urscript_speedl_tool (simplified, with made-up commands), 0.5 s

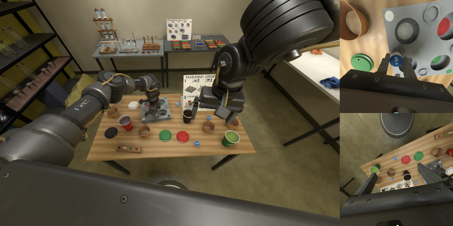R 145 332 231, 0 100 0, -99 0 15, 110. L -110 688 522, 0 100 0, 18 0 98, 34. Base. Camera 777, 0 80 61, 100 0 0

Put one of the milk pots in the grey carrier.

right: speedl(in_tool([0.000, 0.000, 0.000, 0.00, 0.00, 0.00]), a=5)
right: rq_move(0)
left: speedl(in_tool([0.001, 0.000, 0.019, 0.00, 0.00, 0.00]), a=5)
left: rq_move(190)
set_base([0.000, 0.000, 0.000])
